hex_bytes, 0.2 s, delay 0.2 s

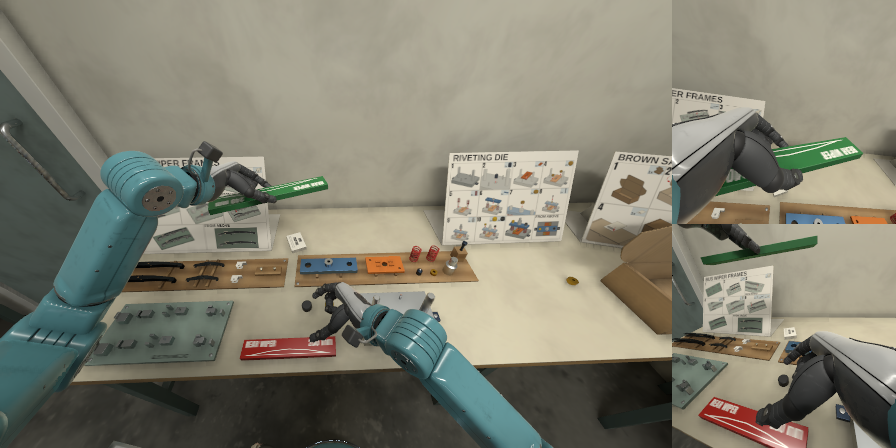R -42 464 227, -74 67 -2, -2 0 100, 53, tips 15 1 125, 15 93 125, 6 44 74. L -149 277 415, 71 65 27, 36 0 -93, 22, tips 14 -21 124, 15 -70 125, 6 -45 63. Base. Head 9 42. Camera 569, 0 67 74, 100 0 0

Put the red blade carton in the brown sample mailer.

7F97B18A1800800800707800800800800800800800800800800800800800800800EDE800800800800800800800800800800800800800800
